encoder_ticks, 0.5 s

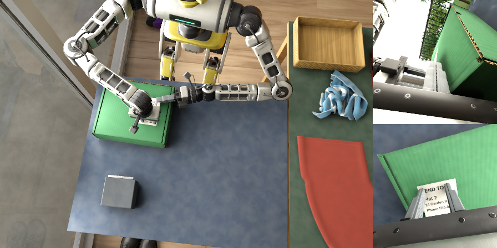R joints 88 24 -92 95 88 -87 64, 445 -60 100, 1 1 -100, 12 -99 0, 39. L joints 35 45 -80 122 -66 -12 22, 349 -45 102, 42 -91 -2, -7 -1 -100, 0. Torso joints 376. Base. Camera 748 191 1220, -28 -8 -96, -27 96 0
3052,2324,1006,3128,3048,1053,2775,39,2444,2557,1135,3442,1302,1911,2296,0,376,0,0,2048

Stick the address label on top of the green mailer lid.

3041,2322,1001,3124,3038,1061,2773,39,2445,2557,1135,3441,1302,1912,2297,0,376,0,0,2048
